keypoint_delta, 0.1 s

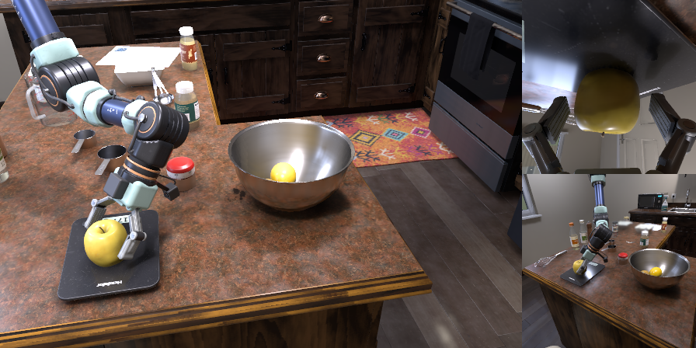R -282 562 641, -45 79 -40, 73 7 -68, 96. Camera 1526, -1 55 84, 100 1 0

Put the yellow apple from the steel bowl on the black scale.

R500500500
